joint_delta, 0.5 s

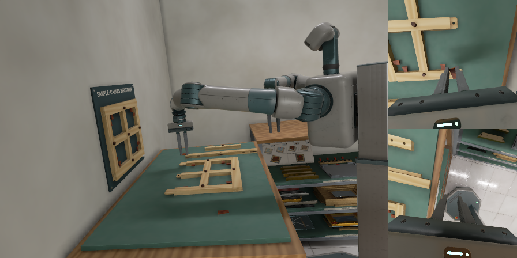R joints 98 39 -87 137 100 -91 148, 411 -148 974, 1 0 -100, -76 -65 -1, 33. L joints 105 36 -112 78 -76 80 -11, 710 291 938, -1 1 -100, 76 65 0, 19. Torso joints 654. Base. Camera -336 1301 1314, 68 -72 -17, -74 -67 -12

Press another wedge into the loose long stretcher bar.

R500500500501500500501500 L441345526400500479442481 B500500500
